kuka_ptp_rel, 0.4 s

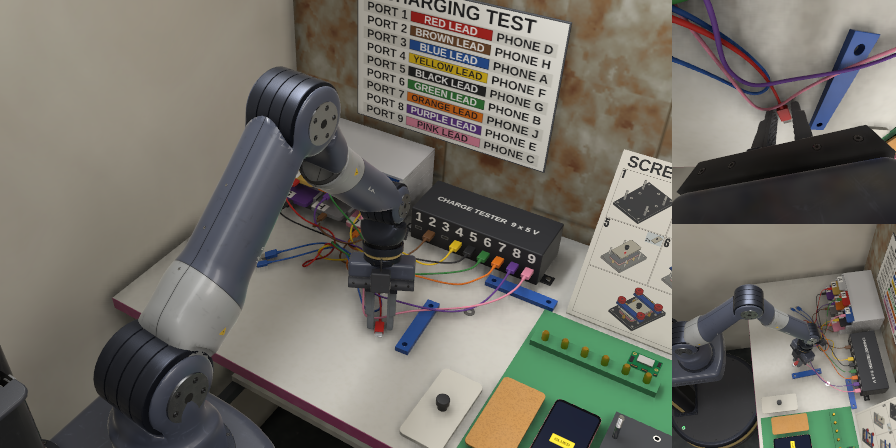R joints 4 55 82 -10 57 156, 495 -63 13, -24 -13 -96, 45 -89 1, 23. Torso joints 505. Base. Camera -325 -537 980, 65 44 -62, 55 -83 -2

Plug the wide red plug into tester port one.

GRIP(0.0)
